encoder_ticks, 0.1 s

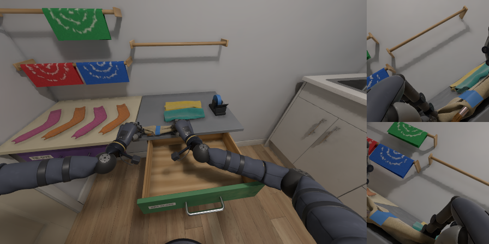R joints 53 28 -76 104 -29 -41 91, 610 51 831, 67 45 -60, 55 24 80, 5, tips 15 33 125, 21 52 126, 4 54 125, -13 51 122, -28 52 109. L joints 79 65 -108 123 -34 -51 117, 582 207 839, 74 -19 -64, -63 10 -77, 0, tips 14 -42 125, 21 -49 125, 4 -53 126, -12 -48 121, -28 -49 109. Torso joints 534. Base. Head 0 39. Camera 136 0 1257, 78 0 -63, 0 -100 0
2652,2363,1184,3229,1714,1578,3082,5,15,33,125,21,52,126,4,54,125,-13,51,122,-28,52,109,2947,2787,819,3443,1666,1463,3378,0,14,-42,125,21,-49,125,4,-53,126,-12,-48,121,-28,-49,109,534,0,0,2048,2047,2492

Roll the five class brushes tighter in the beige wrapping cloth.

2662,2362,1180,3225,1733,1578,3073,31,15,22,125,21,72,126,4,67,125,-13,73,122,-27,74,109,2947,2787,819,3443,1666,1463,3378,0,16,-52,122,20,-45,123,4,-49,124,-12,-48,122,-28,-49,109,534,0,0,2048,2047,2492
